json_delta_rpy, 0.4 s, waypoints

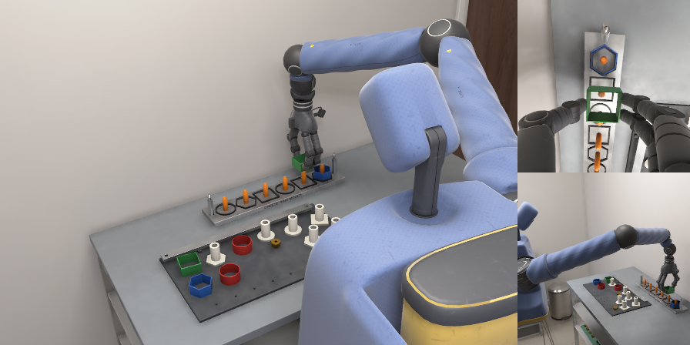R 937 -200 915, -1 2 -100, -99 -13 0, 51, tips 0 -38 176, 15 36 178, -15 36 178. Base. Camera -563 487 1822, 82 -29 -50, -36 -93 -6

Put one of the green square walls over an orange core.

{"arm": {"position": {"x": 3.3, "y": -3.5, "z": -11.3}, "rotation": {"roll": -0.3, "pitch": -0.4, "yaw": -0.1}, "grip": 0.24, "thumb": {"thumb_x": 0.0, "thumb_y": 9.6, "thumb_z": -1.9}, "index": {"index_x": 0.0, "index_y": -7.9, "index_z": -1.7}, "middle": {"middle_x": 0.0, "middle_y": -7.8, "middle_z": -1.3}}}
